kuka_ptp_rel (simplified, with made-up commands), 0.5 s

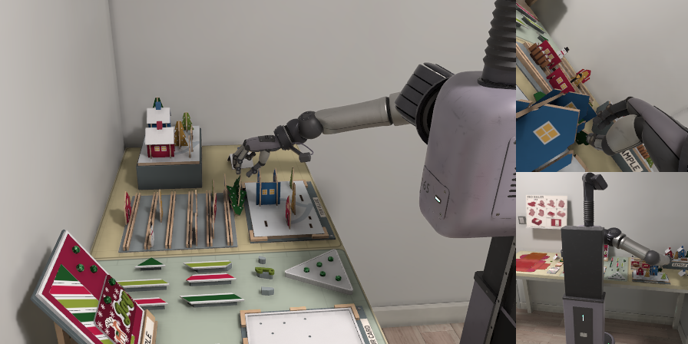R joints 118 125 47 92 -45 -24 -76, 356 -535 65, 44 -5 -90, 90 4 44, 16, tips 13 25 104, 20 53 106, 5 54 105, -8 34 56. Torso joints 796. Base. Camera 451 622 614, -10 -90 -43, -99 11 1

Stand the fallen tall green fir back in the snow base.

PTP_REL {A1 2.10, A2 -0.02, A3 -2.54, A4 -0.40, A5 -0.47, A6 2.09, A7 -1.49}
GRIP(16.1)
